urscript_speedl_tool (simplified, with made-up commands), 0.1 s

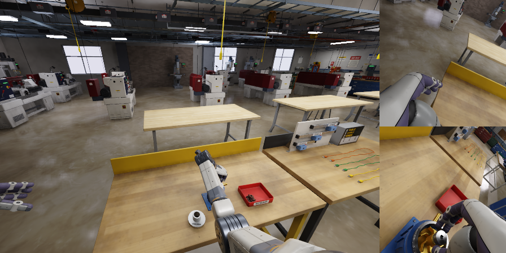R 159 630 649, 0 100 0, 91 0 41, 28, tips 13 24 124, 24 67 125, 6 67 125, -10 42 57, -22 41 52. L -440 331 285, 61 58 53, 72 -14 -68, 96, tips 15 12 123, 21 -106 124, 4 -106 125, -13 -107 122, -28 -104 102. Base. Camera 1644, 0 40 92, 100 0 0

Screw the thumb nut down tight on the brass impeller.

right: speedl(in_tool([0.004, 0.002, 0.002, 0.00, 0.01, -1.95]), a=5)
right: rq_move(178)
right: set_thumb([0.011, -0.003, 0.000])
right: set_index([-0.010, -0.006, 0.000])
right: set_middle([0.000, 0.000, 0.000])
right: set_ring([0.000, 0.000, 0.000])
right: set_little([0.000, 0.000, 0.000])
left: speedl(in_tool([0.000, 0.000, 0.000, 0.00, 0.00, 0.00]), a=5)
left: rq_move(0)
left: set_thumb([0.000, 0.000, 0.000])
left: set_index([0.000, 0.000, 0.000])
left: set_middle([0.000, 0.000, 0.000])
left: set_ring([0.000, 0.000, 0.000])
left: set_little([0.000, 0.000, 0.000])
set_base([0.000, 0.000, 0.00])
